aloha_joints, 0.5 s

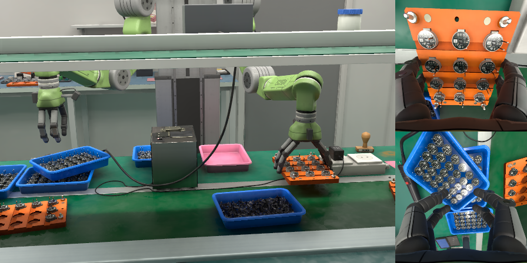R joints 35 -1 49 71 106 164 74, 436 -442 156, -1 1 -100, 100 -7 -1, 47, tips 18 -31 146, 18 31 146, -18 31 146, -18 -31 146. L joints 15 6 32 63 135 126 31, 529 314 50, 0 0 -100, 0 100 0, 126, tips 18 78 143, 18 -78 143, -18 -78 143, -18 78 144. Torso joints 720. Base. Camera 1747 -108 525, -96 8 -27, 9 100 -1
[0.256, 0.112, 0.563, 1.093, 2.361, 2.205, 0.538, 1.00, 0.018, 0.078, 0.143, 0.018, -0.078, 0.143, -0.018, -0.078, 0.143, -0.018, 0.078, 0.144, 0.618, -0.026, 0.848, 1.233, 1.850, 2.871, 1.296, 0.37, 0.018, -0.031, 0.146, 0.018, 0.031, 0.146, -0.018, 0.031, 0.146, -0.018, -0.031, 0.146, 0.720, 0.000, 0.000, 0.000]

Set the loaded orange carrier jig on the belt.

[0.257, 0.104, 0.572, 1.101, 2.357, 2.213, 0.533, 1.00, 0.018, 0.061, 0.148, 0.018, -0.054, 0.150, -0.018, -0.054, 0.150, -0.018, 0.052, 0.151, 0.621, -0.031, 0.851, 1.236, 1.851, 2.872, 1.293, 0.37, 0.018, -0.032, 0.147, 0.018, 0.032, 0.146, -0.018, 0.031, 0.146, -0.018, -0.032, 0.146, 0.720, 0.024, 0.004, 0.000]
